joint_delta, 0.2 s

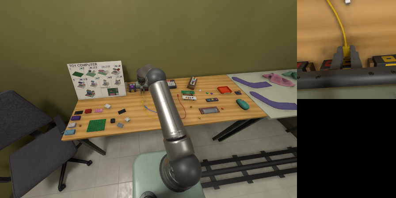R joints -11 60 0 65 0 54 10, 691 129 25, 0 0 -100, -1 100 0, 14. Torso joints 502. Base. Head -6 50. Camera 9 142 729, 64 -7 -77, -11 -99 0

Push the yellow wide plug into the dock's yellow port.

R501511500478500511499486 B500500500
